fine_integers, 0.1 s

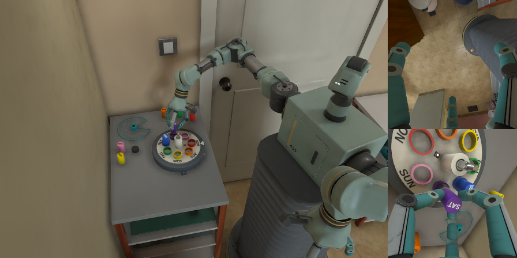R 393 -494 931, 37 24 -90, 93 -16 34, 27, tips 0 -24 145, 17 9 144, -18 10 144. L 337 300 1220, 0 0 -100, 0 -100 0, 142, tips 0 82 147, 71 -41 147, -71 -41 147. Base. Camera 725 472 1930, -29 -64 -71, -91 41 0
39332,-49380,93053,22439,19862,6868,2655,0,-2375,14516,1697,948,14389,-1830,953,14428,33733,30048,122011,31412,23,-19,14210,0,8201,14657,7110,-4105,14652,-7109,-4104,14653,0,0,0

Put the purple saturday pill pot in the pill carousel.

39366,-49349,93084,22437,19863,6871,1175,0,-1389,14138,848,460,14040,-730,153,13927,33735,30047,122014,31409,22,-16,14210,0,8202,14656,7110,-4105,14652,-7110,-4104,14652,-2,10,1
